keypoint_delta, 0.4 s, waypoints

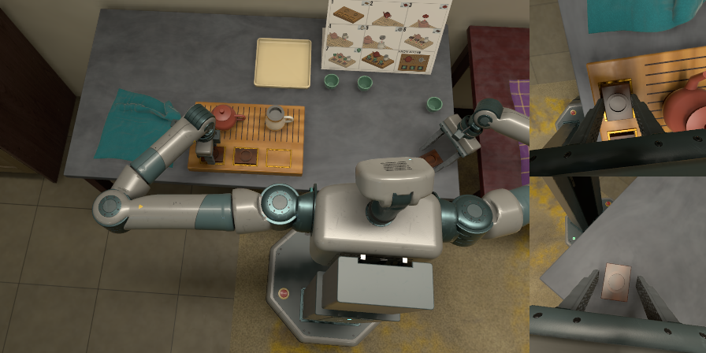R 535 1436 545, -36 91 -19, -46 0 89, 75. L -206 1409 559, 0 100 0, 5 0 100, 53. Base. Camera 2264, -2 95 32, 100 2 0

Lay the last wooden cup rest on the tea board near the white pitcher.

R501507500496500504501499496 L501504500499500487500500512 B500500500
